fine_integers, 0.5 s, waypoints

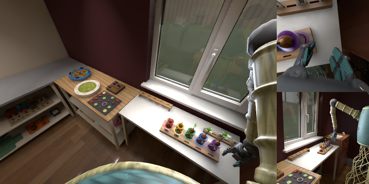R 482 -502 912, 10 -10 -99, -76 -65 -1, 56. Base. Camera 132 18 1668, 73 17 -67, 23 -97 0
48243,-50197,91239,28028,-12861,2114,5598,0,0,0

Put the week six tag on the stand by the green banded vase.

60951,-60581,88684,30157,-6207,3153,5598,-4,0,-3
